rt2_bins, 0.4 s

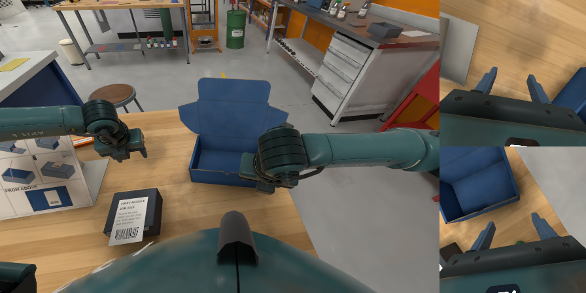R 363 -82 143, 38 -5 -93, -16 -99 -2, 77. L 450 307 100, 28 15 -95, 35 -94 -4, 64. Base. Head 4 47. Camera 109 6 532, 68 5 -73, 7 -100 0

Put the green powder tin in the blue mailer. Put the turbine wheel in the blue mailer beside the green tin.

0 60 144 101 137 186 75 37 69 173 128 125 131 136 84 128 128 128 128 128
